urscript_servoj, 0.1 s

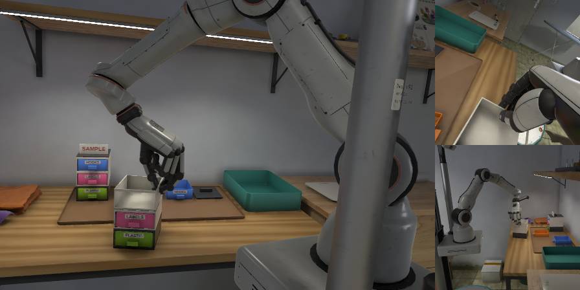R joints -40 32 90 -55 107 127, 517 242 154, 13 -2 -99, -38 -93 -3, 0, tips 20 56 176, 32 74 178, 7 74 177, -14 55 84, -31 59 73. Torso joints 507. Base. Camera -335 474 421, 90 -41 -17, -40 -91 7
servoj([-0.6955, 0.5552, 1.5676, -0.9648, 1.8648, 2.2178])
rq_move(255)
set_thumb([0.020, 0.056, 0.176])
set_index([0.032, 0.074, 0.178])
set_middle([0.007, 0.074, 0.177])
set_ring([-0.014, 0.055, 0.084])
set_little([-0.031, 0.059, 0.073])
set_torso([0.507])
set_base([0.000, 0.000, 0.0000])

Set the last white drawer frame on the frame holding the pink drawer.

servoj([-0.6950, 0.5587, 1.5695, -0.9593, 1.8548, 2.2247])
set_thumb([0.024, 0.084, 0.165])
set_index([0.030, 0.060, 0.172])
set_middle([0.008, 0.062, 0.171])
set_ring([-0.015, 0.056, 0.084])
set_little([-0.030, 0.059, 0.073])
